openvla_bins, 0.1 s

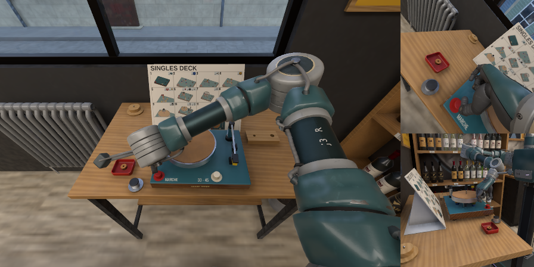R -162 93 536, -2 69 73, -37 -68 63, 28, tips 16 17 106, 16 77 108, 7 43 74, -10 40 66, -22 39 59. Base. Camera 1344, 0 -70 -71

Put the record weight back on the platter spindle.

117 140 130 129 133 132 76 128 128 128 128 128 128 128 128 128 128 128 128 128 128 128 128 128 128
